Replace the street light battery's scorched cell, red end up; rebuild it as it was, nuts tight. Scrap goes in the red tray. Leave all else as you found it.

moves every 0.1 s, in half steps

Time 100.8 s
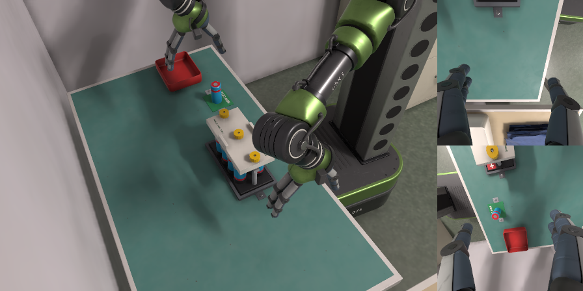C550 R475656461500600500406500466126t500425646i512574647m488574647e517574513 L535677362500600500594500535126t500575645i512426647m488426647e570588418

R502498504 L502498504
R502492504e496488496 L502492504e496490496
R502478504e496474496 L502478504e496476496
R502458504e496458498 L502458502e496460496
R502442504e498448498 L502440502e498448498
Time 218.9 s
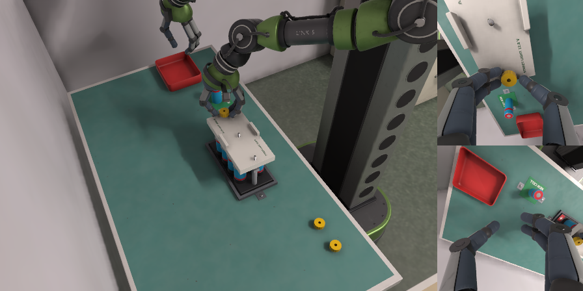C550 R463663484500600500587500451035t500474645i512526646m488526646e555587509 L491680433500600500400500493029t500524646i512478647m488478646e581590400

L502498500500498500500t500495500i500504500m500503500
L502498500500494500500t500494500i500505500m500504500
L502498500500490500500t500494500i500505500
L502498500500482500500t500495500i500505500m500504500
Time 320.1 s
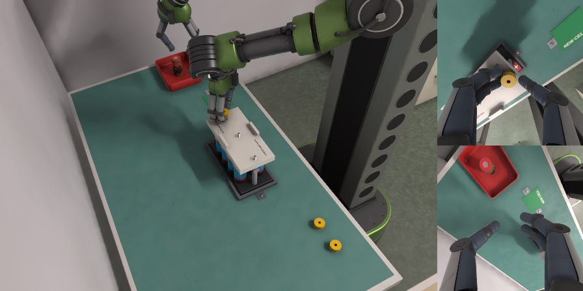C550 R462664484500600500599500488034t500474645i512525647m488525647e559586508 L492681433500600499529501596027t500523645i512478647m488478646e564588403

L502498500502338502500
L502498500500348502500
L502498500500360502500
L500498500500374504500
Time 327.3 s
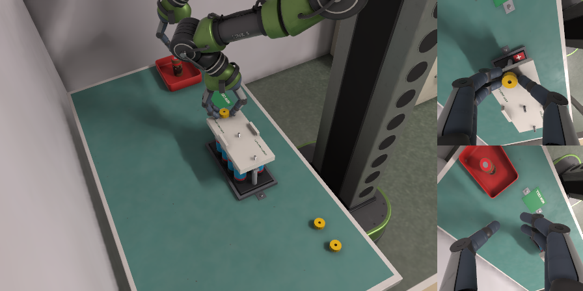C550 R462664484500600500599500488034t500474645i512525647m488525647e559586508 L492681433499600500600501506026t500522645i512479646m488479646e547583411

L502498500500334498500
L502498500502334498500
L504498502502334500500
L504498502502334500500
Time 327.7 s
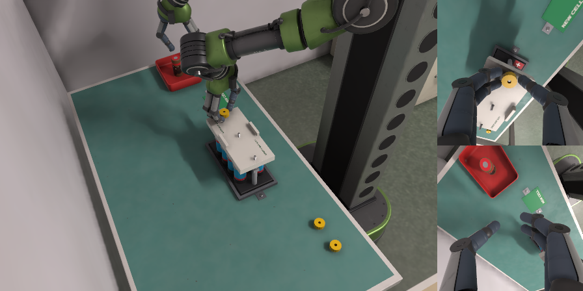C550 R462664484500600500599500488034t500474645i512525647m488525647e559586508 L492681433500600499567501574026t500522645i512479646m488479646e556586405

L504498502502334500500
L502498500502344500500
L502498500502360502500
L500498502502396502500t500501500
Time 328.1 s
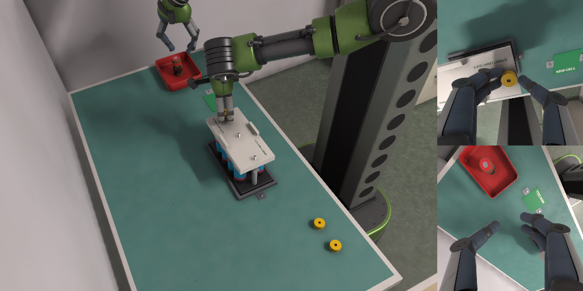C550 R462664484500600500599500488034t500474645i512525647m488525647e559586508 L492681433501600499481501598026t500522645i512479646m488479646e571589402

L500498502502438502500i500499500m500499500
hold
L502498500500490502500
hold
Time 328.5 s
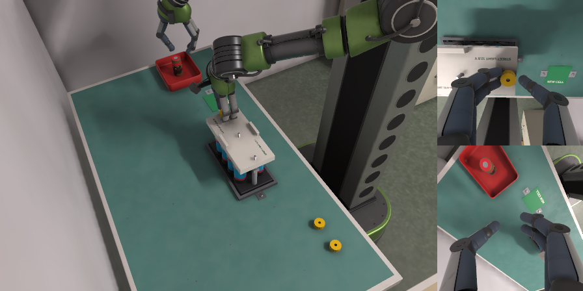C550 R462664484500600500599500488034t500474645i512525647m488525647e559586508 L492681433500600500462500593028t500523645i512478646m488478646e575590401

hold
L502500500
L502500500500502500500t500496500i500504500m500504500
L502500500500504500500
L502500500500510500500t500496500i500504500m500504500
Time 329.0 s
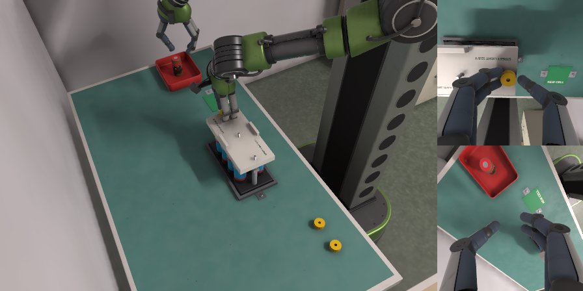C550 R462664484500600500599500488034t500474645i512525647m488525647e559586508 L492681433500600500463500593025t500521645i512479646m488479646e576590401

L502500500500518500500t500496500i500504500m500504500
L502500500500536500500t500496500i500499500m500504500
L502498500500560500500t500501500i500501500m500501500
L502500500500596500500t500495497i500506498m500504498
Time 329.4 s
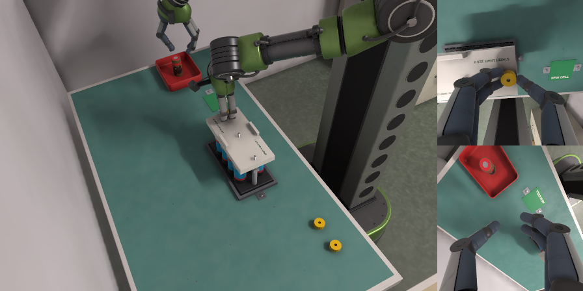C550 R462664484500600500599500488034t500474645i512525647m488525647e559586508 L492681433500600500474500596019t500518645i512480647m488483647e573590402

L502500500500628500500t500489495i500511496m500508497
L502498500500652500500t500485493i500513495m500510496
L502498500500662500500t500485494i500513496
L502496500500666498500m500510497
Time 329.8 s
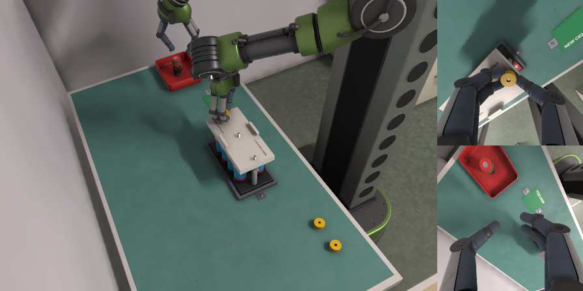C550 R462664484500600500599500488034t500474645i512525647m488525647e559586508 L492681433499600499548501588016t500516644i512482646m488484645e561588404

L502496500500666498500
L502496500500666496500
L502496500500666496500
L502496502500666496500
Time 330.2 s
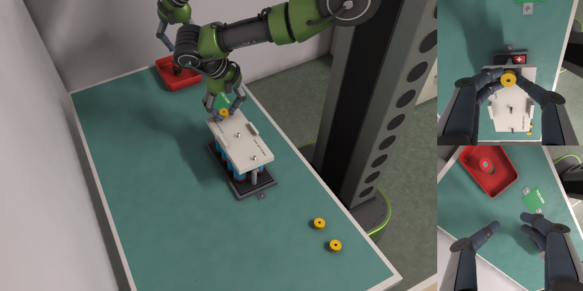C550 R462664484500600500599500488034t500474645i512525647m488525647e559586508 L492681432498600500598502519016t500516644i512482646m488485646e549584409

L502496502498668498500
L502496502498668498500
L502496502498664498500
L502496502498642498500
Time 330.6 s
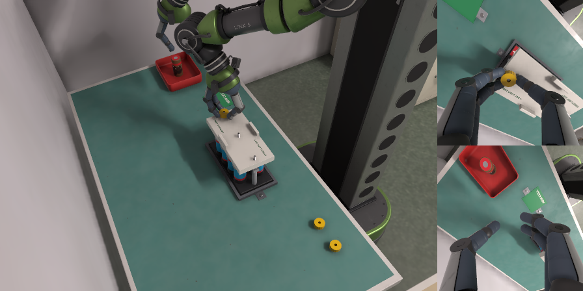C550 R462664484500600500599500488034t500474645i512525647m488525647e559586508 L492681432499600501577501437016t500517644i512483646m488485646e549583414

L502496502498618498500
L502496502498598500500
L502498502498590500500
L502496502498586502500
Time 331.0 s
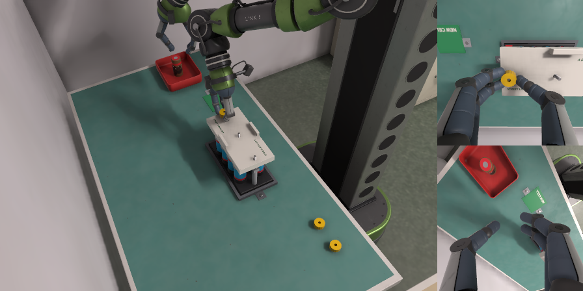C550 R462664484500600500599500488034t500474645i512525647m488525647e559586508 L492681432500600500529500404016t500517644i512483646m488485646e555585414

L502496502500584502500
L504496502500584502500
L504498502500582500500
L504498502500582502500
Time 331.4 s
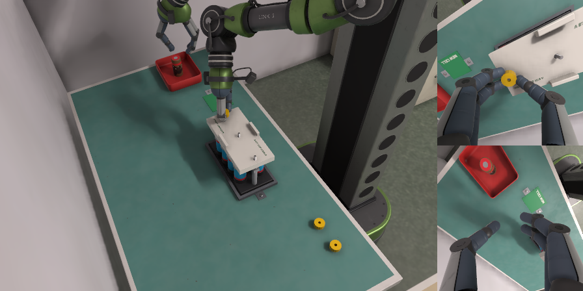C550 R462664484500600500599500488034t500474645i512525647m488525647e559586508 L492681432500600500486500401016t500517644i512483646m488485646e562587411

L504498502500582502500
L504498502500584502500
L504496502500582502500
L504496500500568502500
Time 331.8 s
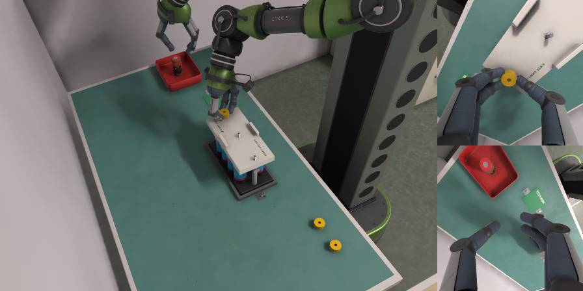C550 R462664484500600500599500488034t500474645i512525647m488525647e559586508 L491681433500600500446500416015t500517644i512483646m488486646e568589408

L504498500500552502500
L504498500500538502500
L504498500500532500500
L502498500500492500500
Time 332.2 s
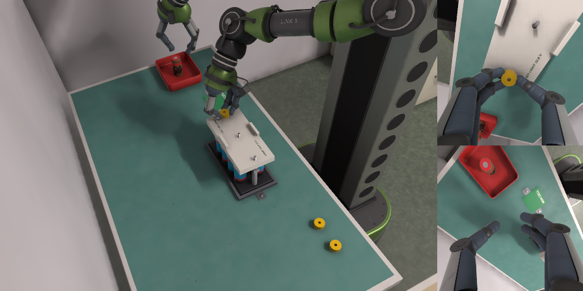C550 R462664484500600500599500488034t500474645i512525647m488525647e559586508 L491681433500600500427500431015t500517644i512482646m488487646e572589405

hold
hold
hold
hold
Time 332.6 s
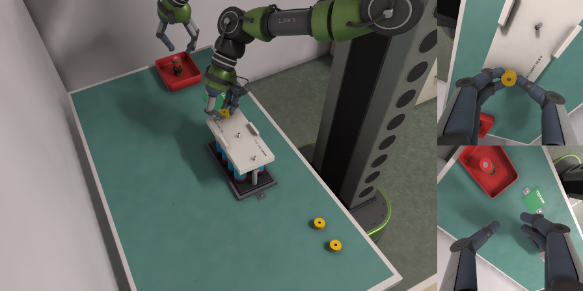C550 R462664484500600500599500488034t500474645i512525647m488525647e559586508 L491681433501600500432500426015t500517644i512482646m488486646e571589406

Lt500491497i500508497m500504498
Lt500499500i500501500m500501500
Lt500501500i500499500m500499500
Lt500502500i500498500m500498500
Lt500503500i500497500m500496500
Lt500506500i500494500m500491500
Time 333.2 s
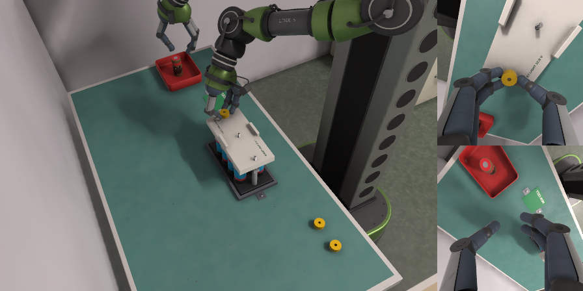C550 R462664484500600500599500488034t500474645i512525647m488525647e559586508 L491681433500600500433500426022t500520645i512479647m488483646e571589406

Lt500510500i500491500m500486500
Lt500508501i500493500m500490501
L502500500i500496500
hold
L502494500
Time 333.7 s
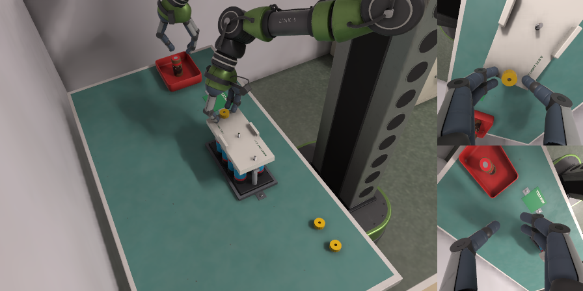C550 R462664484500600500599500488034t500474645i512525647m488525647e559586508 L491681433500600500433500426039t500529645i512472647m488472647e571589406

L502476500
L504462496500498500500
L510452488500492500500
L522458474500478500500
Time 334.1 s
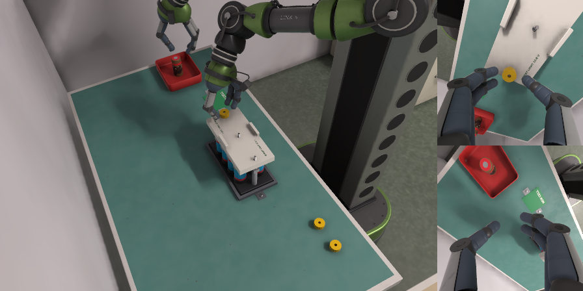C550 R462664484500600500599500488034t500474645i512525647m488525647e559586508 L492676432500600500433500426040t500529646i512472647m488472647e573590405

L543470453500458500500
L563484427500436500500
L586494401500414500500
L602498380500396500500
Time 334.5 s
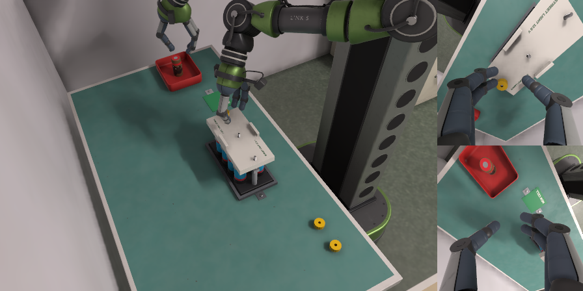C550 R462664484500600500599500488034t500474645i512525647m488525647e559586508 L499673423500600501457501410040t500529646i512472647m488472647e580590401

L612500368498386500500
L616500364498380500500
L618500362498378500500
L618500362498376498500
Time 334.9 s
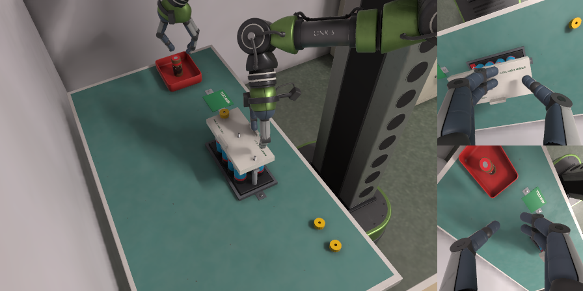C550 R462664484500600500599500488034t500474645i512525647m488525647e559586508 L516673402499600501517501402040t500529646i512472647m488472647e592589397

L620500362498376498500
L618500362498376498500
L618502364498376498500
L610512372498378500500
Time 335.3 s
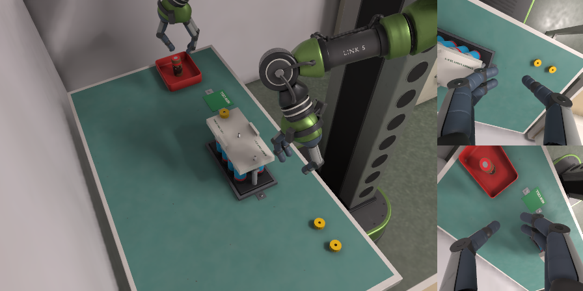C550 R462664484500600500599500488034t500474645i512525647m488525647e559586508 L534673380500600501574501433040t500529646i512472647m488472647e602588403

L596536391500384500500
L573566417500390500500
L545602447498398498500
L524622470498410498500
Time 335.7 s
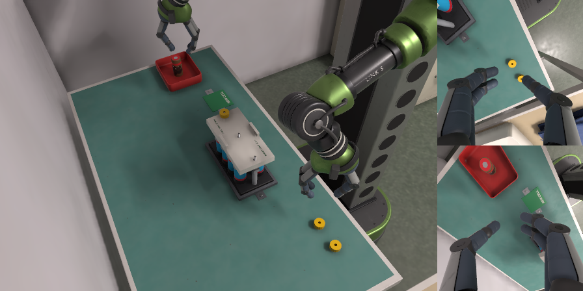C550 R462664484500600500599500488034t500474645i512525647m488525647e559586508 L546679367499600501598501481040t500529646i512472647m488472647e596588409

L510620486498428498500
L506602494500448498500
L502574498500468500500
L502550500
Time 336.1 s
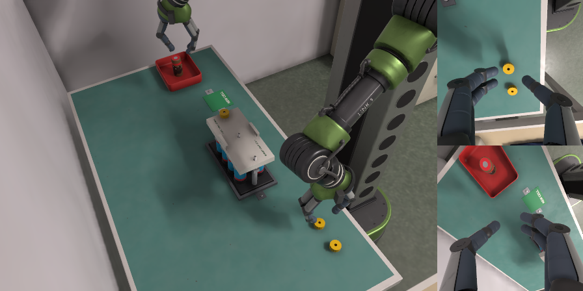C550 R462664484500600500599500488034t500474645i512525647m488525647e559586508 L548698364500600500598500521040t500529646i512472647m488472647e585590403

L502530502
L500518502
hold
hold
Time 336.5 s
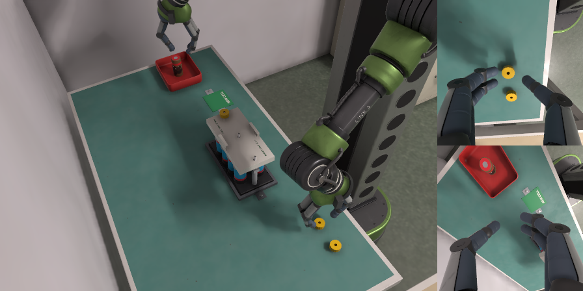C550 R462664484500600500599500488034t500474645i512525647m488525647e559586508 L548702364500600500597500523040t500529646i512472647m488472647e582590401

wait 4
L500498500
hold
hold
L500512498
L500526498
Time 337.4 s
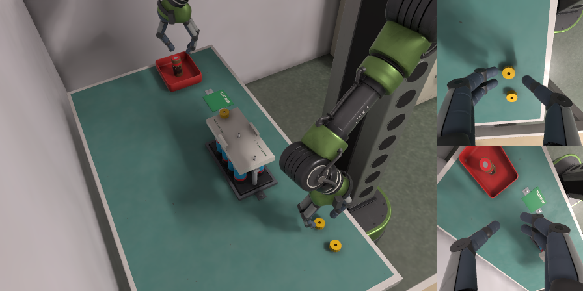C550 R462664484500600500599500488034t500474645i512525647m488525647e559586508 L548702364500600500597500523040t500529646i512472647m488472647e582590400

L500534498
L500534498
L500526498
L500518498
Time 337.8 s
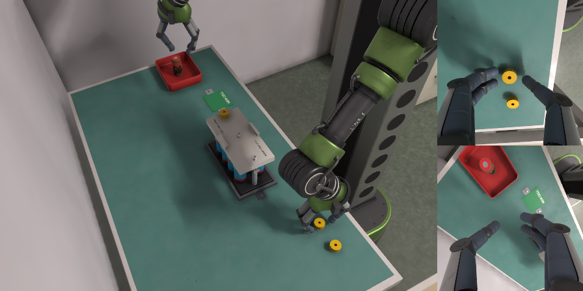C550 R462664484500600500599500488034t500474645i512525647m488525647e559586508 L548708364500600500597500523040t500529646i512472647m488472647e577590397

hold
hold
hold
L502500502
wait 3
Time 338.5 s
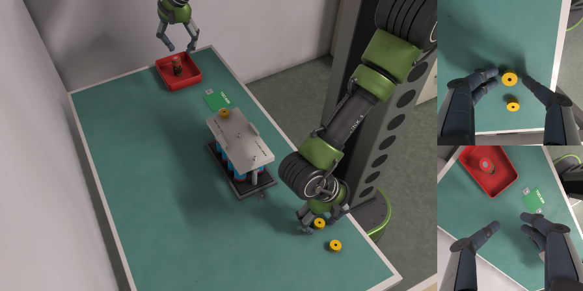C550 R462664484500600500599500488034t500474645i512525647m488525647e559586508 L548709364500600500597500523040t500529646i512472647m488472647e576590396

L502500502498502498500t500496500i500504500m500505500
Lt500488500i500512500m500513500
L502500502t500488500i500512500m500513500
L502500502500500500500t500498499i500502499m500502499
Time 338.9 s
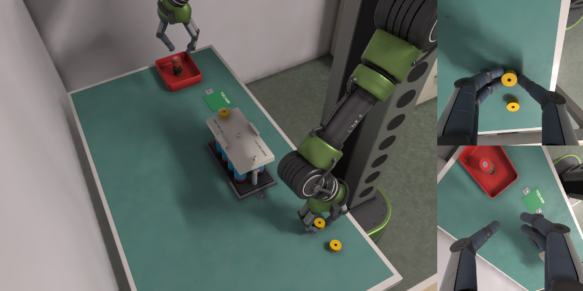C550 R462664484500600500599500488034t500474645i512525647m488525647e559586508 L548709364500600499597500522020t500519646i512482647m488482647e576590396

Lt500494498i500505499m500506498
Lt500489496i500508497m500508497
Lt500486495i500511497m500511497
L502496502
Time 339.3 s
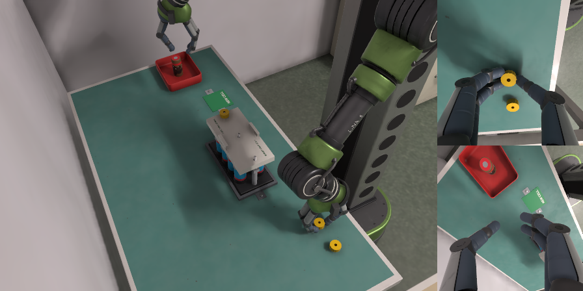C550 R462664484500600500599500488034t500474645i512525647m488525647e559586508 L548709364500600500597500522016t500517644i512483646m488484646e576590396

L502484502500498500500t500489496
L500466500500494500500i500510497
L500438500500480500500
L500412500500460500500t500490497
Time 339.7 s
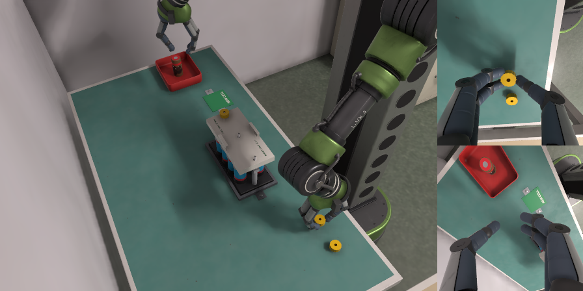C550 R462664484500600500599500488034t500474645i512525647m488525647e559586508 L548704364500600500596500528016t500516644i512483646m488484646e579590398

L502384502500434500500
L498364506498412502500
L488360518496394508500
L473368536496380510500
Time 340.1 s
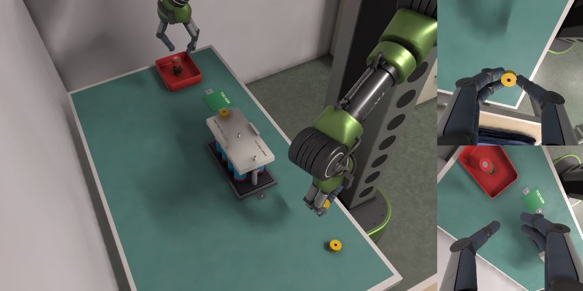C550 R462664484500600500599500488034t500474645i512525647m488525647e559586508 L547687364499600498579501561016t500517645i512483646m488484646e588590407

L449396559498370506500
L427428581506366498500
L406458601508364496500
L394480614508364498500
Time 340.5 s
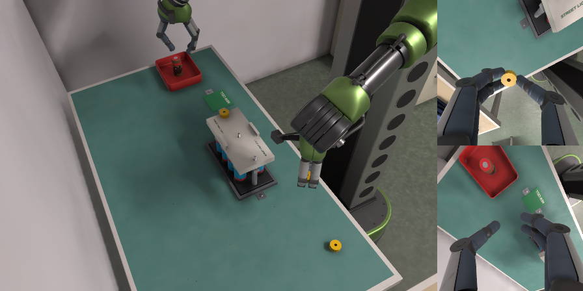C550 R462664484500600500599500488034t500474645i512525647m488525647e559586508 L536673376500600496513503599016t500517645i512483646m488484646e595588412

L388492622506364502500
L388498626506364504500
L394498622504370504500
L398500618504374504500
